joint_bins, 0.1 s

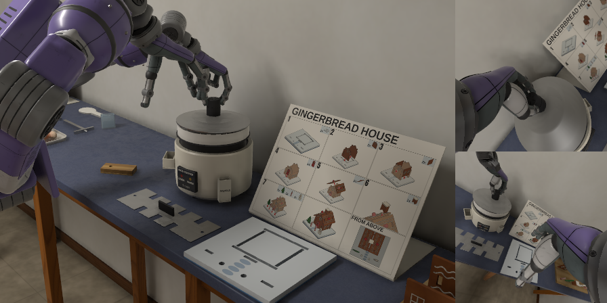R joints 40 129 33 108 -58 78 -145, 406 -264 372, 0 0 -100, 100 0 0, 96, tips 15 -12 123, 21 106 124, 4 106 125, -13 107 122. L joints 140 6 -78 51 76 -80 31, 676 -19 260, 0 1 -100, -97 25 0, 27, tips 15 -27 124, 24 -69 125, 5 -68 125, -10 -43 55. Torso joints 339. Base. Camera -124 -1178 678, 55 75 -37, 81 -59 1

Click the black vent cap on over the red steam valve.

128 128 128 128 128 128 128 255 128 128 128 128 128 128 128 128 128 128 128 128 127 128 128 129 128 128 129 31 126 135 133 128 124 130 127 124 131 128 128 128 128 128 128 128
